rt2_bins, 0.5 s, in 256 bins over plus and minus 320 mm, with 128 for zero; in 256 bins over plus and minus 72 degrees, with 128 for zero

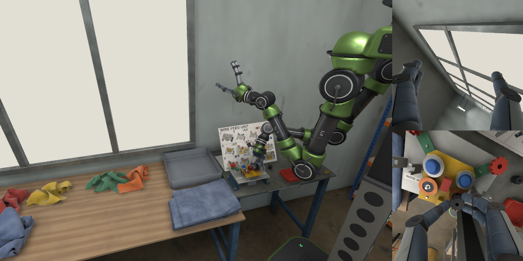R 432 147 138, -1 -1 -100, 14 -99 1, 18, tips 0 -21 144, 12 15 146, -12 14 146. L 560 326 689, 77 16 62, 60 13 -79, 126, tips 0 75 145, 12 -74 147, -12 -74 147. Base. Camera -218 1068 924, 72 -52 -45, -58 -81 -1

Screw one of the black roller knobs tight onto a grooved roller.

0 128 128 128 128 128 90 213 128 122 130 128 133 130 128 133 129 128 128 128 128 128 128 0 128 128 128 128 128 128 128 128 128 128 128 128
